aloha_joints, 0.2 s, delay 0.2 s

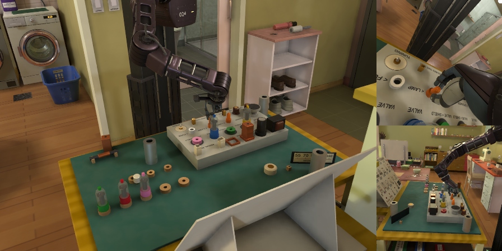R joints 51 46 -79 81 103 -79 -112, 383 -190 89, 0 1 -100, -74 68 0, 17, tips 13 24 104, 20 54 105, 5 54 105, -8 34 56, -18 33 50. Torso joints 808. Base. Camera 999 -1020 640, -58 66 -49, 76 64 -4
[0.888, 0.810, -1.387, 1.405, 1.800, -1.374, -1.961, 0.21, 0.013, 0.024, 0.104, 0.020, 0.054, 0.105, 0.005, 0.054, 0.105, -0.008, 0.034, 0.056, -0.018, 0.033, 0.050, 0.808, 0.000, 0.000, 0.000]

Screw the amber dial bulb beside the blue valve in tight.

[0.919, 0.821, -1.441, 1.416, 1.833, -1.334, -1.945, 0.12, 0.013, 0.028, 0.105, 0.020, 0.051, 0.106, 0.005, 0.050, 0.106, -0.008, 0.033, 0.056, -0.017, 0.033, 0.049, 0.807, 0.000, 0.000, 0.000]
